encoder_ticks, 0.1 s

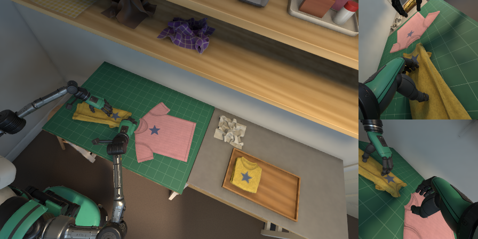R joints 116 78 -74 107 84 -54 16, 634 -301 126, 32 10 -94, 90 29 33, 40, tips 15 20 124, 21 75 125, 4 74 125, -13 75 122, -27 77 109. L joints 112 2 -70 41 98 -74 -40, 691 -73 31, 0 -1 -100, -23 97 -1, 84, tips 15 2 124, 21 -96 125, 4 -96 125, -13 -97 122, -27 -94 107. Torso joints 79. Base. Camera 325 -625 1007, 48 9 -87, 39 -91 12
3368,2931,1211,3271,3001,1429,2226,40,15,20,124,21,75,125,4,74,125,-13,75,122,-27,77,109,3319,2072,1257,2511,3167,1206,1589,84,15,2,124,21,-96,125,4,-96,125,-13,-97,122,-27,-94,107,79,0,0,2048

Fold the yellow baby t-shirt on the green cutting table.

3368,2931,1211,3271,3001,1429,2226,40,15,19,124,21,75,125,4,75,125,-13,75,122,-27,77,109,3312,2082,1259,2527,3168,1213,1592,83,15,2,124,21,-96,125,4,-96,125,-13,-97,122,-28,-97,106,79,0,0,2048
